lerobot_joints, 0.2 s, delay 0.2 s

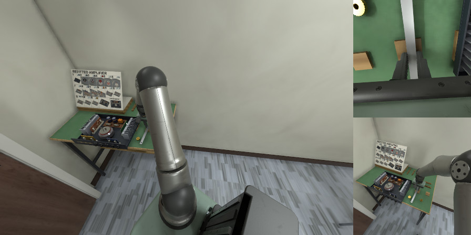R joints 35 38 9 102 -8 41 40, 499 -250 31, 0 0 -100, 88 47 0, 15. Torso joints 476. Camera -18 84 689, 43 -57 -70, -80 -60 0
{"j1.pos": 35.4, "j2.pos": 37.6, "j3.pos": 9.0, "j4.pos": 102.2, "j5.pos": -8.4, "j6.pos": 40.9, "j7.pos": 40.2, "grip.pos": 14, "t1.pos": 475.6}

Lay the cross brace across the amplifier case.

{"j1.pos": 35.9, "j2.pos": 31.8, "j3.pos": 10.5, "j4.pos": 99.7, "j5.pos": -7.0, "j6.pos": 49.4, "j7.pos": 37.2, "grip.pos": 0, "t1.pos": 475.7}
